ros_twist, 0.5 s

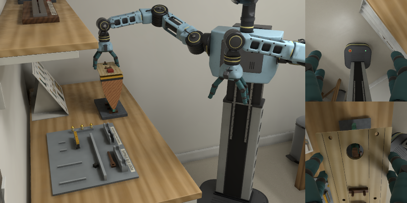R 180 -713 250, 1 0 -100, -64 77 0, 106, tips 18 -62 131, 19 60 132, -19 64 131, -19 -60 132. L 474 28 311, 0 0 -100, 0 -100 0, 112, tips 19 66 131, 19 -66 131, -19 -66 131, -19 66 131. Base. Camera 1656 267 822, -82 -39 -41, -43 91 -1

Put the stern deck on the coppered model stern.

right_twist: {linear: {x: -0.001, y: 0.000, z: -0.013}, angular: {x: 0.00, y: 0.00, z: 0.00}}
right_gripper: {position: 0.107}
right_thumb: {thumb_x: 0.000, thumb_y: -0.047, thumb_z: -0.008}
right_index: {index_x: -0.002, index_y: 0.070, index_z: -0.006}
right_middle: {middle_x: -0.002, middle_y: 0.080, middle_z: -0.009}
right_ring: {ring_x: 0.000, ring_y: -0.072, ring_z: -0.006}
left_twist: {linear: {x: 0.000, y: 0.000, z: 0.000}, angular: {x: 0.00, y: 0.00, z: 0.00}}
left_gripper: {position: 0.112}
left_thumb: {thumb_x: 0.000, thumb_y: 0.000, thumb_z: 0.000}
left_index: {index_x: 0.000, index_y: 0.000, index_z: 0.000}
left_middle: {middle_x: 0.000, middle_y: 0.000, middle_z: 0.000}
left_ring: {ring_x: 0.000, ring_y: 0.000, ring_z: 0.000}
cmd_vel: {linear: {x: 0.000, y: 0.000}, angular: {z: 0.000}}
